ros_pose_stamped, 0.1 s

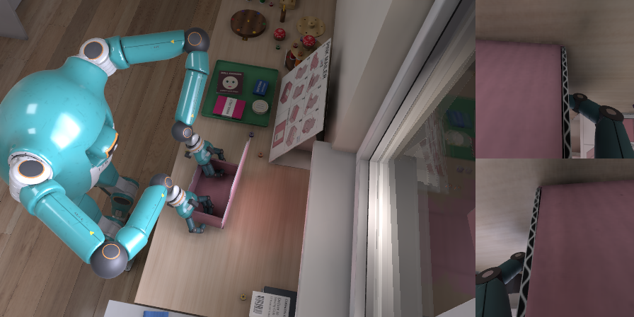R 526 -105 839, 62 -2 -79, 4 100 1, 34, tips 0 -26 129, 12 25 130, -12 25 131. L 523 101 833, 60 -3 -80, 3 100 -1, 4, tips 0 11 129, 12 -10 130, -12 -10 130. Base. Camera 725 -656 2234, -10 50 -86, 97 24 3
right_pose: {position: {x: 0.5264, y: -0.1053, z: 0.8389}, orientation: {x: 0.019, y: 0.945, z: -0.003, w: 0.327}}
right_gripper: {position: 0.0340}
right_thumb: {thumb_x: 0.0000, thumb_y: -0.0259, thumb_z: 0.1295}
right_index: {index_x: 0.0115, index_y: 0.0255, index_z: 0.1304}
right_middle: {middle_x: -0.0115, middle_y: 0.0248, middle_z: 0.1306}
left_pose: {position: {x: 0.5227, y: 0.1011, z: 0.8333}, orientation: {x: 0.015, y: 0.948, z: -0.011, w: 0.316}}
left_gripper: {position: 0.0044}
left_thumb: {thumb_x: 0.0000, thumb_y: 0.0114, thumb_z: 0.1285}
left_index: {index_x: 0.0115, index_y: -0.0100, index_z: 0.1298}
left_middle: {middle_x: -0.0115, middle_y: -0.0103, middle_z: 0.1298}
base: {forward: 0.0000, left: 0.0000, turn_left: 0.000}

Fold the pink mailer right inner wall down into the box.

right_pose: {position: {x: 0.5274, y: -0.1088, z: 0.8341}, orientation: {x: 0.018, y: 0.940, z: -0.003, w: 0.339}}
right_gripper: {position: 0.0282}
right_thumb: {thumb_x: 0.0000, thumb_y: -0.0209, thumb_z: 0.1295}
right_index: {index_x: 0.0115, index_y: 0.0255, index_z: 0.1314}
right_middle: {middle_x: -0.0115, middle_y: 0.0198, middle_z: 0.1305}
left_pose: {position: {x: 0.5217, y: 0.1040, z: 0.8215}, orientation: {x: 0.015, y: 0.943, z: -0.007, w: 0.332}}
left_gripper: {position: 0.0000}
left_thumb: {thumb_x: 0.0000, thumb_y: 0.0049, thumb_z: 0.1249}
left_index: {index_x: 0.0115, index_y: -0.0052, index_z: 0.1273}
left_middle: {middle_x: -0.0115, middle_y: -0.0057, middle_z: 0.1272}
